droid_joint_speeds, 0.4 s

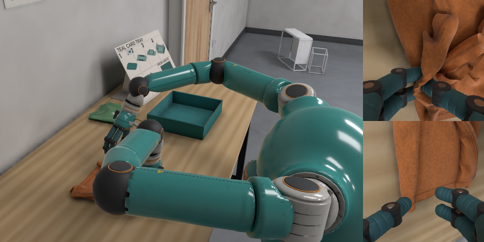R joints 101 61 -75 84 99 -57 -38, 640 -124 887, 26 41 -88, 9 89 44, 27, tips 0 -23 145, 12 22 147, -12 21 147. L joints 113 44 -86 105 -88 77 -18, 450 19 848, 1 -2 -100, -23 -97 2, 0, tips 0 5 141, 12 -8 145, -12 -7 145. Torso joints 408. Base. Camera 157 742 1548, 24 -84 -48, -96 -29 3

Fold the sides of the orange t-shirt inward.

[0.00, 0.00, 0.00, 0.00, 0.00, 0.00, 0.00, 0.79, 0.000, 0.000, 0.000, 0.000, 0.000, 0.000, 0.000, 0.000, 0.000, -0.39, 0.44, 0.23, 0.11, 0.18, -0.46, -0.55, 1.00, 0.000, 0.000, 0.000, 0.000, 0.000, 0.000, 0.000, 0.000, 0.000, 0.000, 0.000, 0.000, 0.000]
